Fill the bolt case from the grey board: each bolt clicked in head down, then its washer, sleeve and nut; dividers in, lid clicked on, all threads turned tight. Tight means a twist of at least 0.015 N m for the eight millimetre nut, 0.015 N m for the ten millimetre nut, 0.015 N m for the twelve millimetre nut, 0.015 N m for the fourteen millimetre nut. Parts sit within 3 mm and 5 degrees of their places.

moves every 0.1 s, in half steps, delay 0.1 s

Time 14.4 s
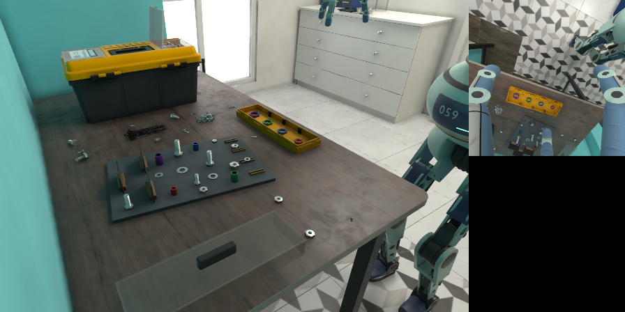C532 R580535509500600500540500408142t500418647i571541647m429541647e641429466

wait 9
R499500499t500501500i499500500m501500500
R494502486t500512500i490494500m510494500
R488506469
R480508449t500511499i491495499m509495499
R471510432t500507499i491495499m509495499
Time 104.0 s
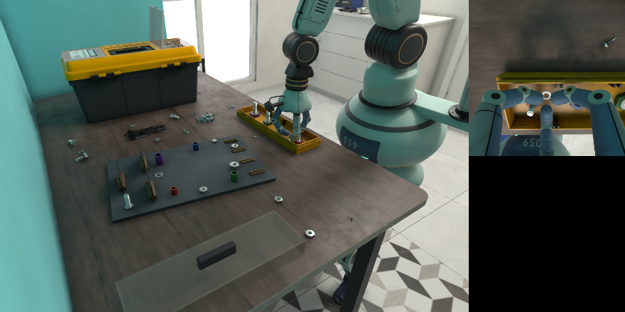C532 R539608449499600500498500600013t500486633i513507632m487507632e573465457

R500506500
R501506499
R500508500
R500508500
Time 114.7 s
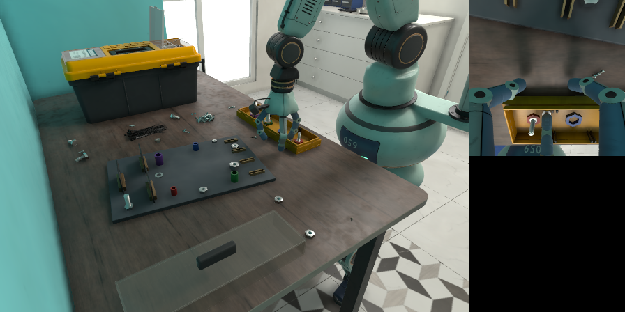C532 R530607443500600500498500600070t500457646i537521645m463522646e569468455

R499502496
hold
hold
R500496500
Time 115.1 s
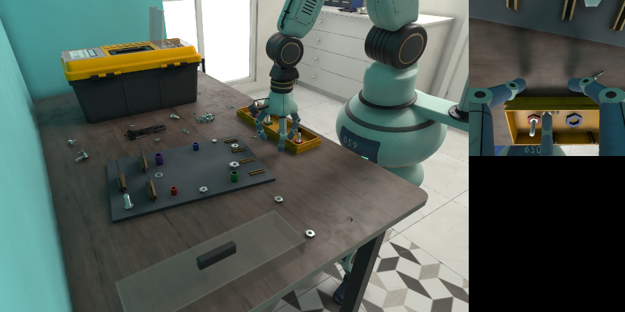C532 R529607443500600500498500600071t500457646i537521645m462522646e569468455

R500492500
Rm501499500
hold
hold
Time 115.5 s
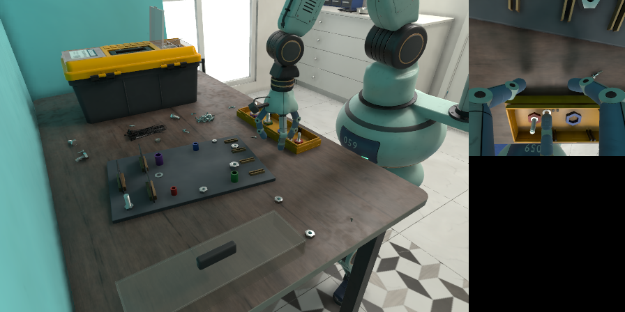C532 R529606443500600500498500600070t500457646i537521645m462521646e570467455

R500484500t500504496i495497493m505497493
R501472501t500509492i489494487m510494486
R510474507t500511488m510495488
R521484513t500511491i491495494m509495493
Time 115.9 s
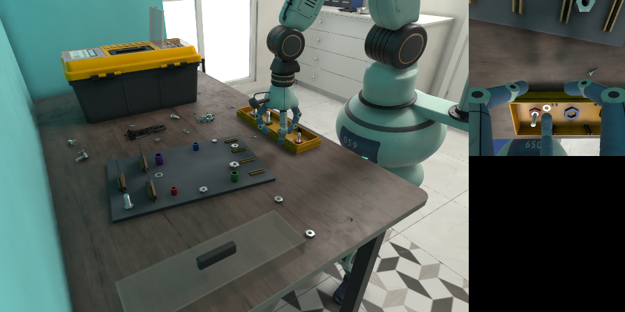C532 R530601444500600500498500600050t500466638i528516635m472516635e574465457

R528492517i491495498m509495498
R531498520t500504498i489493499m511494499
R528500520t500503499i490494499m510494499
R526502517t500505500i495497500m505497500
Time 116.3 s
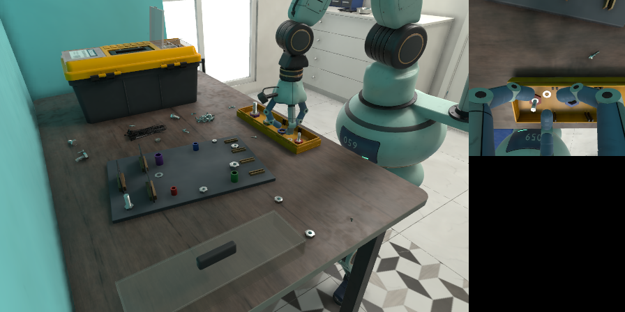C532 R536600447500600500498500600031t500473633i519511633m481511633e578463458

R521504513t500507500i497498500m503498500
R514506508t500505500
R504510504t500504500
R501512501t500505500
